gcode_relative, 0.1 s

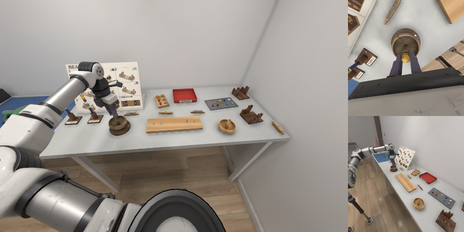R 680 340 113, 0 -1 -100, -42 -91 1, 20. Camera 252 4 520, 72 4 -69, 5 -100 0

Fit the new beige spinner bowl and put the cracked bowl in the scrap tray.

G91 G1 X-0.2 Y0.2 Z0.5 A0.1 B-0.1 C12.8 S8.4
